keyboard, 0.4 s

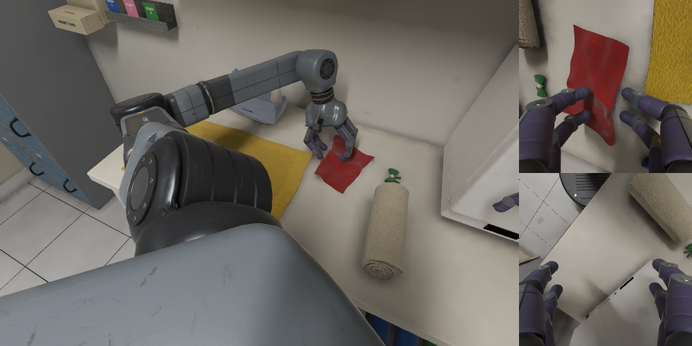R 494 406 201, 0 100 0, -32 0 95, 151, tips 22 -87 176, 22 87 176, -22 87 176, -22 -87 176. L 226 574 591, 31 94 -15, -84 35 41, 50, tips 22 35 175, 22 -35 176, -22 -35 176, -22 35 175. Head 71 49. Camera 603, 0 75 66, 100 0 0

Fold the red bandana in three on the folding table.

L> d3 r39 s10 i3 e1 j6 thumb 0 -2 0 ring 0 -1 0
